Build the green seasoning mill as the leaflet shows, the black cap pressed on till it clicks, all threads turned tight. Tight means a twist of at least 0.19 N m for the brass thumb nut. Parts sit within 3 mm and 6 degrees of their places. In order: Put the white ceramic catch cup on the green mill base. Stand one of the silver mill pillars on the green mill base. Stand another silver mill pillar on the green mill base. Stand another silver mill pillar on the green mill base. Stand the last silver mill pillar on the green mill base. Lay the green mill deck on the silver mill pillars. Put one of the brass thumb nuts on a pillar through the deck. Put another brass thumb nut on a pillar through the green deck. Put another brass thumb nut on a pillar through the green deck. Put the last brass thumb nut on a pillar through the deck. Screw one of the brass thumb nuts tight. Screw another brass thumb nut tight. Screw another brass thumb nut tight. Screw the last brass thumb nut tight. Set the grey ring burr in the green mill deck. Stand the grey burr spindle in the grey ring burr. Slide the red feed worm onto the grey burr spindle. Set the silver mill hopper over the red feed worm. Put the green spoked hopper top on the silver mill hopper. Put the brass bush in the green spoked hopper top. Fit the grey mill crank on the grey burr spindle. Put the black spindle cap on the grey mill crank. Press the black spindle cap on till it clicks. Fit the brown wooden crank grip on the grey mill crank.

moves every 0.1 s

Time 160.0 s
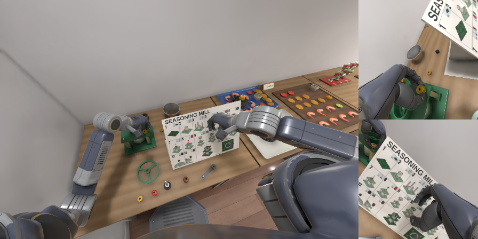C551 R541608323501600500458500591032t515523624i524570625m506570625r490540566l479539560e625555268 L453630337500600501455500411018t515470624i524437625m507437625r490458556l478458551e416618252

L498503497
L498502497t501488497m499507497r500499499
L499502497
L500503497
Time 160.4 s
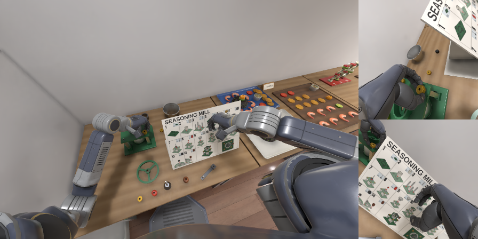C551 R541608323501600500458500591032t515523624i524570625m506570625r490540566l479539560e624555268 L453630336500600501455501411018t515469624i524437625m506437625r490458556l478458551e417618251

L500503497
L501502497
L502502498
L502503499
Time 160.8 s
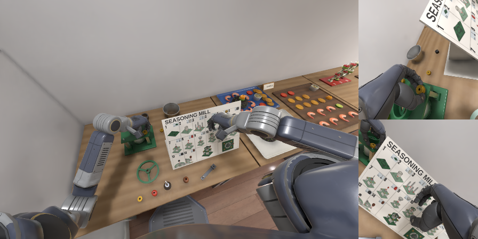C551 R541608323501600500458500591032t515523624i524570625m506570625r490540566l479539560e625555268 L454630336500600501455501411018t515469624i524437625m506437625r490457556l478458551e417618251

hold
L501502500
hold
L500502500
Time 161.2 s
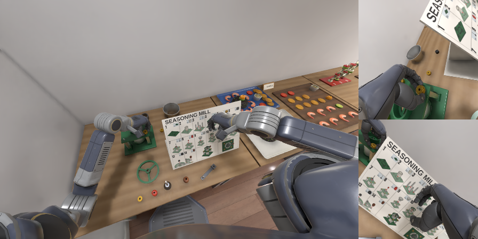C551 R541608323501600500458500591032t515523624i524570625m506570625r490540566l479539560e625555268 L454630336500600501455501411018t515470624i523437625m506437625r490457556l478458551e417618252

L499502501
hold
L498503500
L498503499
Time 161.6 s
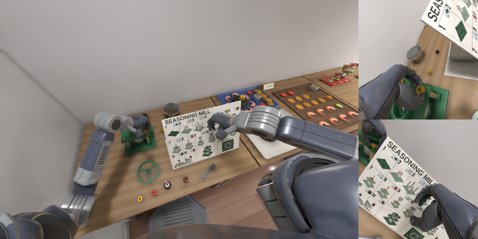C551 R541608323501600500458500591032t515523624i524570625m506570625r490540566l479539560e625555268 L454630337500600501455500411018t515470624i523437625m506437625r490457556l478458551e416618252

L499503498
L499504497
hold
L500504498
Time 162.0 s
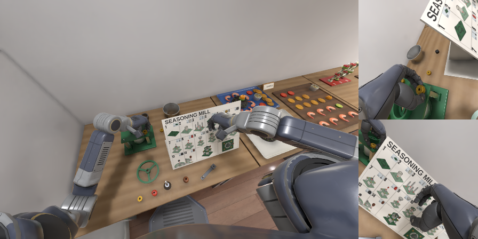C551 R541608323501600500458500591032t515523624i524570625m506570625r490540566l479539560e624555268 L453630336500600501455501411017t515470624i523437625m506437625r490457556l478458551e417618251

hold
hold
L499503499
L499502500
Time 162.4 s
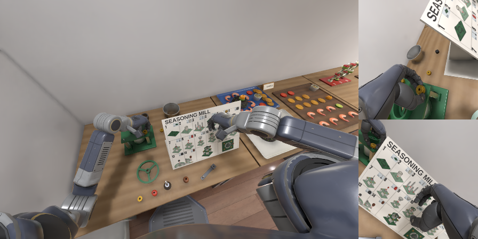C551 R541608323501600500458500591032t515523624i524570625m506570625r490540566l479539560e625555268 L454630336500600501455501411018t515470624i523437625m506438625r490457556l478458551e417618251

hold
L498503501
hold
L497502499
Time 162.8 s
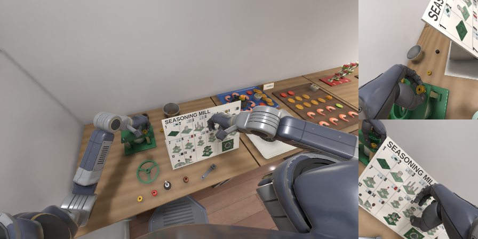C551 R541608323501600500458500591032t515523624i524570625m506570625r490540566l479539560e624555268 L453630337500600501455500411018t515470624i523437625m506438625r490457556l478458551e416618252

L497502498
L497503497
L498503496
L499502496
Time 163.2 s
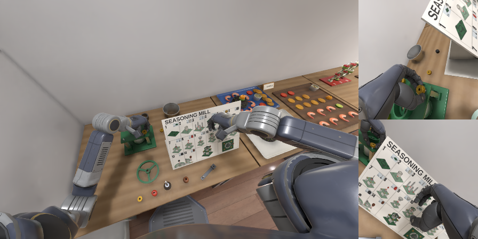C551 R541608323501600500458500591032t515523624i524570625m506570625r490540566l479539560e624555268 L453630336500600501455501411017t515470624i524437625m506437625r490457556l478458551e417618251

L500502496
L501503496
L502503497
L502503497
